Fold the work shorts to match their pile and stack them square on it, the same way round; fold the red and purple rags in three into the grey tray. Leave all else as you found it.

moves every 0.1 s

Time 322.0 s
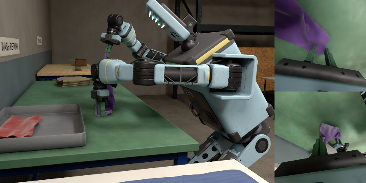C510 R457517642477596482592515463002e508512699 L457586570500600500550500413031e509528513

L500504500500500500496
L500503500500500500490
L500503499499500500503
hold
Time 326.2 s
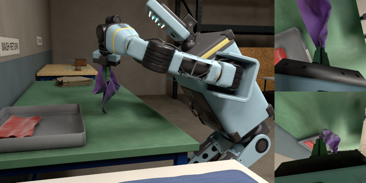C510 R454515637480590461598521497002e508516700 L466541551495596527595513470003e519510482

R498499497497494501500 L508477484506488501500
R497498496497494501500 L508475484507489502500e516492477
R497498495498493501500 L508474484507489503500e518490477
R497499496498493501500 L508475484507489503500
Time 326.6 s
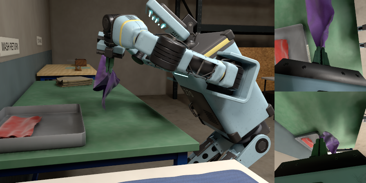C510 R453514636483588455597522507002e507516699 L470529544485592536598519491003e526507472

R497499496497493501500 L508475485507490503500
R497499496497493501500 L508477485506490503500
R497499497497493501500 L507478486506489503500
R497499497497493501500 L506480488507489503500
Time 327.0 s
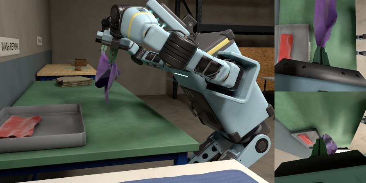C510 R452514634487585449596524516002e505517698 L473519537475588541597523508003e533505464

R498499497497493501500 L505485490507489503500
R498499498498494501500 L503489492506490503500
R499500499499496501500 L501494496504494501500
hold
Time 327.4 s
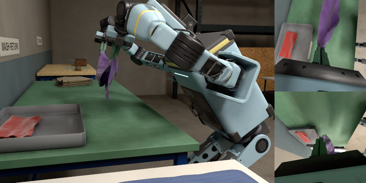C510 R451514633490584446594526522002e504518697 L475515535468583545594525521003e538505459

L500500500500499500500
hold
hold
L500500500
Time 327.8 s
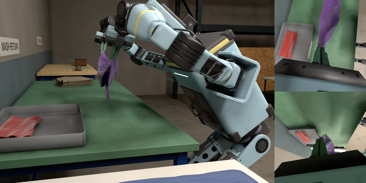C510 R451514633490584446594526522002e504518697 L475515535467584544594525522003e538505459

hold
hold
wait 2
R488502498499500502500e499497498 L488502496499500502500
R476504496499500504500 L476504492499500504500
